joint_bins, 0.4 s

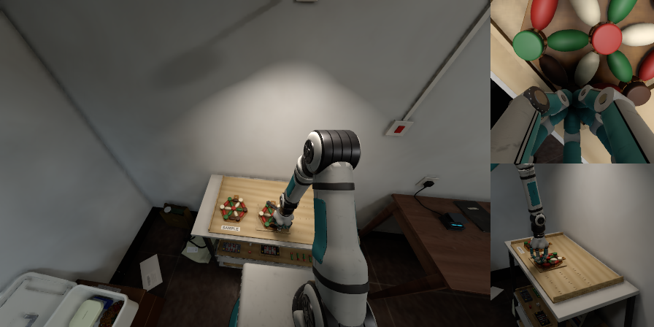R joints -6 44 126 2 10 94, 442 41 61, 1 1 -100, 0 -100 -1, 8, tips 0 -12 147, 11 -4 147, 7 10 147, -7 10 147, -12 -4 147. Torso joints 786. Base. Camera 19 195 955, 70 7 -71, 10 -99 0

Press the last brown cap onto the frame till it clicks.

128 123 131 127 131 128 17 128 125 127 132 127 128 130 130 128 126 130 127 126 127 127 127 128 128 128
